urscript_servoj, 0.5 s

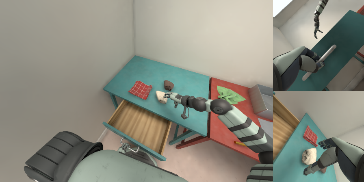R joints 64 51 114 111 47 14 -107, 511 -98 951, 23 11 -97, 49 84 21, 81, tips 12 -10 103, 18 89 104, 3 90 105, -11 90 102. L joints -19 23 100 59 -85 -37 -129, 194 107 699, 76 -34 -55, -51 22 -83, 0, tips 15 -34 103, 18 -43 106, 3 -37 101, -11 -39 102. Torso joints 770. Base. Head 18 52. Camera 126 21 1496, 58 19 -79, 31 -95 0
servoj([1.1163, 0.8844, 1.9874, 1.9332, 0.8233, 0.2418, -1.8679]) # right
rq_move(0) # right
set_thumb([0.012, -0.010, 0.103]) # right
set_index([0.018, 0.089, 0.104]) # right
set_middle([0.003, 0.090, 0.105]) # right
set_ring([-0.011, 0.090, 0.102]) # right
servoj([-0.3339, 0.3957, 1.7387, 1.0384, -1.4760, -0.6526, -2.2560]) # left
rq_move(255) # left
set_thumb([0.015, -0.034, 0.103]) # left
set_index([0.018, -0.043, 0.106]) # left
set_middle([0.003, -0.037, 0.101]) # left
set_ring([-0.011, -0.039, 0.102]) # left
set_torso([0.770])
set_base([0.000, 0.000, 0.0000])
set_head([0.3142, 0.9089])

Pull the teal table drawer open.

servoj([1.1161, 0.8846, 1.9873, 1.9365, 0.8234, 0.2445, -1.8664]) # right
set_thumb([0.012, -0.011, 0.103]) # right
set_ring([-0.010, 0.090, 0.102]) # right
servoj([-0.3878, 0.3917, 1.7865, 1.0279, -1.4857, -0.7094, -2.2429]) # left
set_thumb([0.018, -0.065, 0.083]) # left
set_index([0.015, -0.019, 0.092]) # left
set_middle([0.004, -0.034, 0.100]) # left
